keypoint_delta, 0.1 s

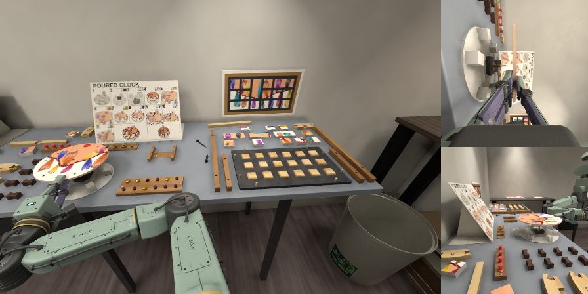R -494 402 409, -26 -2 97, 2 -100 -2, 6. Base. Camera 1363, 0 55 83, 100 0 0

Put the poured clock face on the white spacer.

R497505499500494500500505500 B500500500
